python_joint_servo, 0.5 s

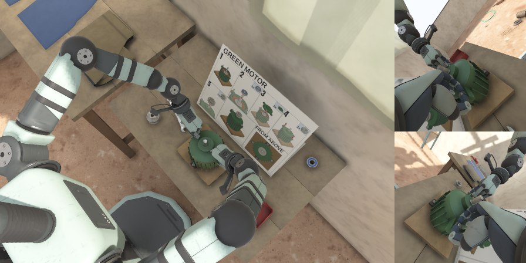R joints 113 10 11 91 -28 -22 -82, 488 -74 117, 0 5 -100, 4 100 5, 3, tips 17 27 90, 15 48 92, 6 37 54, -8 35 48. L joints 109 19 27 90 -9 -28 -93, 486 68 119, -3 -5 -100, 0 100 -5, 4, tips 15 -26 90, 15 -48 92, 6 -37 54, -8 -35 48. Torso joints 768. Base. Camera 318 -271 1136, 17 30 -94, 75 -66 -8
right.servo_j([1.968, 0.183, 0.190, 1.583, -0.488, -0.382, -1.429])
right.gripper.move(0.003)
right.move_thumb(0.017, 0.027, 0.090)
right.move_index(0.015, 0.048, 0.092)
right.move_middle(0.006, 0.037, 0.054)
right.move_ring(-0.008, 0.035, 0.048)
left.servo_j([1.903, 0.339, 0.468, 1.565, -0.158, -0.492, -1.623])
left.gripper.move(0.004)
left.move_thumb(0.015, -0.026, 0.090)
left.move_index(0.015, -0.048, 0.092)
left.move_middle(0.006, -0.037, 0.054)
left.move_ring(-0.008, -0.035, 0.048)
torso.move(0.768)
base.move(0.000, 0.000, 0.000)

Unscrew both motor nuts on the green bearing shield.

right.servo_j([1.683, 0.002, 0.221, 0.883, -0.742, -1.318, -1.820])
right.gripper.move(0.000)
right.move_thumb(0.014, 0.032, 0.087)
right.move_index(0.016, 0.041, 0.088)
right.move_middle(0.006, 0.038, 0.053)
right.move_ring(-0.008, 0.035, 0.047)
left.servo_j([1.969, 0.371, 0.593, 1.969, 0.222, 0.447, -0.761])
left.gripper.move(0.000)
left.move_thumb(0.015, -0.030, 0.088)
left.move_index(0.017, -0.041, 0.088)
left.move_middle(0.006, -0.038, 0.053)
left.move_ring(-0.009, -0.036, 0.047)
